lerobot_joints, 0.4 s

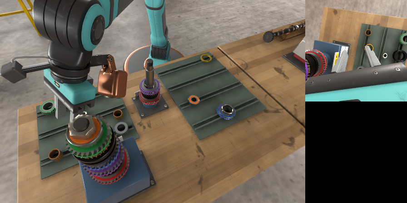R joints 34 22 61 -13 73 -151, 775 -543 218, 21 -40 -89, -88 -47 0, 48. Camera 1014 -424 559, -54 21 -82, 34 94 1
{"j1.pos": 34.3, "j2.pos": 21.9, "j3.pos": 60.8, "j4.pos": -12.6, "j5.pos": 73.2, "j6.pos": -151.2, "grip.pos": 44}

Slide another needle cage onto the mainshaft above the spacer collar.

{"j1.pos": 39.5, "j2.pos": 26.5, "j3.pos": 63.0, "j4.pos": -12.8, "j5.pos": 66.6, "j6.pos": -150.3, "grip.pos": 44}
